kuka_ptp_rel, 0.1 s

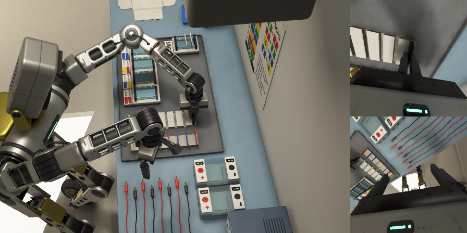R joints 137 1 -126 49 -35 100 -142, 490 -44 332, 0 0 -100, 0 -100 0, 110. L joints -66 136 44 75 -64 69 -48, 520 350 38, 0 0 -100, 92 39 0, 7. Torso joints 331. Base. Camera 748 -671 1559, -16 54 -83, 96 29 0

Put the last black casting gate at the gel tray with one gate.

L: PTP_REL {A1 2.00, A2 -0.65, A3 -0.21, A4 0.94, A5 0.19, A6 1.39, A7 0.09}
L: GRIP(6.0)
